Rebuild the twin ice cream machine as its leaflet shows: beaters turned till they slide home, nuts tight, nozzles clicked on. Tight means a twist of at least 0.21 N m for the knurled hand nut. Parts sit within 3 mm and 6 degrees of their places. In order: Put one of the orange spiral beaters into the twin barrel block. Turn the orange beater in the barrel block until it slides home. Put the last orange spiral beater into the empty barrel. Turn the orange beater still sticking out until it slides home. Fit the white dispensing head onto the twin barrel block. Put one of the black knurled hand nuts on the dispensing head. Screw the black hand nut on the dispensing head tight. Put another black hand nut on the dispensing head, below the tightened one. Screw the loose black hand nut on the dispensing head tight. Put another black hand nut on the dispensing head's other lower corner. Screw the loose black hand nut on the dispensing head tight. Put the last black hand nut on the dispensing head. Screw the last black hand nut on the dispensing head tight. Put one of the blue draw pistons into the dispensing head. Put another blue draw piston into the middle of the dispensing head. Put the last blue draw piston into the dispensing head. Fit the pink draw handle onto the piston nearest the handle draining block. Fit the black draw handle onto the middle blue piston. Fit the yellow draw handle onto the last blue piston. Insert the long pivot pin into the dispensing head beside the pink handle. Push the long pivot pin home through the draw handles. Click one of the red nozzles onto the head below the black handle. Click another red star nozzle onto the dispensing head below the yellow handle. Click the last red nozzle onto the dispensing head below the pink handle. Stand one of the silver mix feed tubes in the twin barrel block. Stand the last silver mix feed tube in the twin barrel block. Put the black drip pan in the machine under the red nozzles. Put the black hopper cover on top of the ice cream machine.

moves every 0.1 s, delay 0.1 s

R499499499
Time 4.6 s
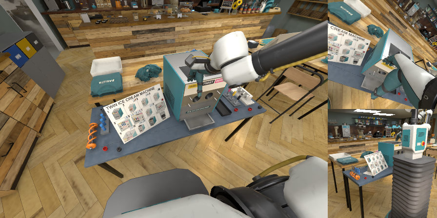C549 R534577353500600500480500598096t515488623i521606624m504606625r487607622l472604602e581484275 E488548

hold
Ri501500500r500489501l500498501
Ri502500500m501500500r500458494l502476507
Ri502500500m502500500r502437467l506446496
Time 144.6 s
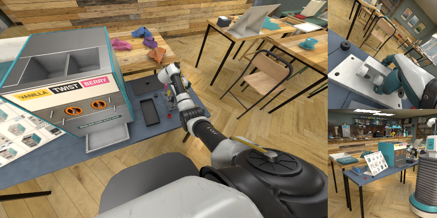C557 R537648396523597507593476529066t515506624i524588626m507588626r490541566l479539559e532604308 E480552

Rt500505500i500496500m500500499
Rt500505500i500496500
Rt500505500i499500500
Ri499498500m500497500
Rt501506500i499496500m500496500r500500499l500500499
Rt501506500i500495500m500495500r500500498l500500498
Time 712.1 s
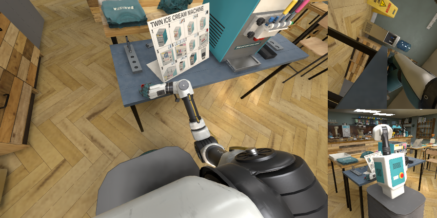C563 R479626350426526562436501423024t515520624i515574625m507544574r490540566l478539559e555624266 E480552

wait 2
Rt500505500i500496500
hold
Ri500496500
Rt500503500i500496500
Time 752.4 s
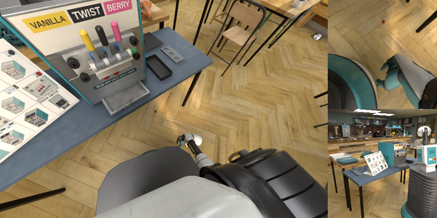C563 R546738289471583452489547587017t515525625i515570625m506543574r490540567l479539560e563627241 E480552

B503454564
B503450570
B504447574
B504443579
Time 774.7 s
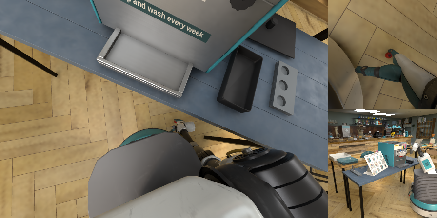C576 R569738250498583444498556583096t585518606i527644596m504653602r482645597l460623585e563617214 E480552

Rt498493500
Rt498492500
Rt500490499
Rt500488499
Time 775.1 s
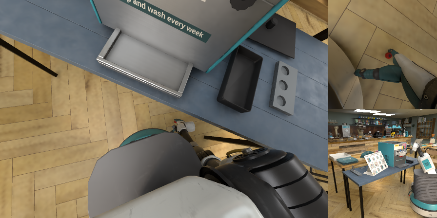C576 R569738251498583444498556583096t583512607i527644596m504653602r482645597l460623585e563617214 E480552

hold
Rt498490500
R501497498t495490502
R502495500t494490502
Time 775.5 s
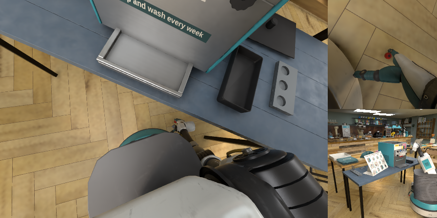C576 R569738251498583444499556583096t582509608i527644596m504653602r482645597l460623585e564617215 E480552

R504493503t494491502
R506491507t494491502
R508487511t496492500
R508484512t496494501
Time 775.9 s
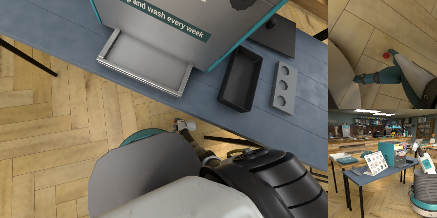C576 R571735253498583444498556583096t575498611i527644596m504653602r482645597l460623585e566616214 E480552

R508483512t491496503
R507482511t487496505
R508481511t487497505
R508481511t484497505
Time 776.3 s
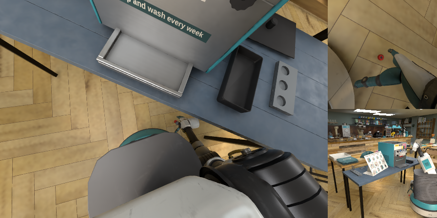C576 R574729258498583444498556583096t563492615i527644596m504653602r482645597l460623585e571615212 E480552

R507483509t484497505
R505486508t484498504
R503491504t484500504
Rt487501503
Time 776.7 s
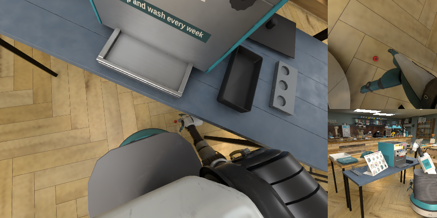C576 R576723261498583444498556583096t543489621i527644596m504653602r482645597l460623585e575613211 E480552

Rt487502502
Rt490502501
R500498500t489502501
Rt489500501i500499501
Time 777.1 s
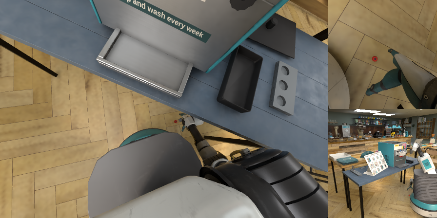C576 R577723261498583444498556583096t527491624i527644596m504653602r482645597l460623585e575613211 E480552

Rt492499500i500495506m500498502r500498502
Rt495498499i499485515m501487511r501479515l501492507
Rt497497499i498472523m502475518r504428519l506460519
Rt497497499i498471520m502463519r507403485l515426502
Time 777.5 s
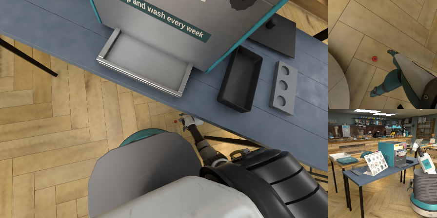C576 R577723262498583444498556583096t517490624i526634607m505645610r483631609l461617591e575613211 E480552

Ri498481511m501467512r506425455l517429469
Ri499488506r504468451l515461460
Ri500495502l504491473
Ri500498501l500499490
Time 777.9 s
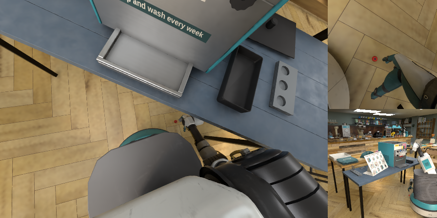C576 R577723262498583444498556583096t515488623i524607624m506608625r490540570l479539567e575613211 E480552

hold
Rl500500498
Rl500500498
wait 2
B502503500
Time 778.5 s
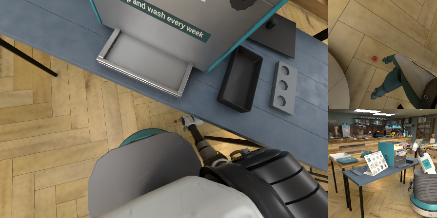C576 R577723262498583444498556583096t515488623i524606624m506607625r490540566l478539559e575613211 E480552

B507510500
B511517500
B510515500
hold
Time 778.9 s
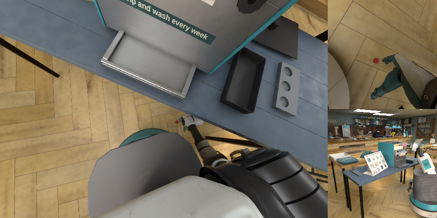C576 R577723261498583444498556583096t515488623i524606624m506607625r490540566l478539559e574613211 E480552

hold
hold
hold
hold
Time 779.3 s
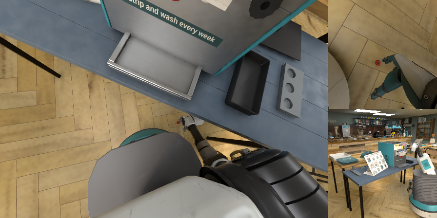C576 R576723262498583444498556583096t515488623i524606624m506607625r490540566l478539559e575613211 E480552

hold
hold
Rt500509502i500490501m500490500
Rt500512502i500488501m500488500
Rt500512501i500487500m500489500
